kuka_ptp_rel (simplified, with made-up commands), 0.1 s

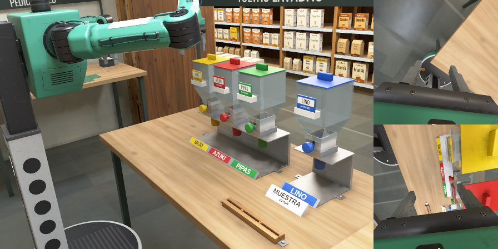R joints 96 52 -80 108 97 -103 147, 549 -266 466, 0 0 -100, 100 0 0, 90. L joints 73 77 -70 129 89 -95 -101, 425 360 361, 0 1 -100, 46 -89 0, 60. Torso joints 742. Base. Camera -245 -1495 710, 48 80 -36, 84 -54 -8

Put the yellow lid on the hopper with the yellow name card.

R: PTP_REL {A1 -0.55, A2 3.04, A3 0.39, A4 3.19, A5 0.28, A6 0.21, A7 0.13}
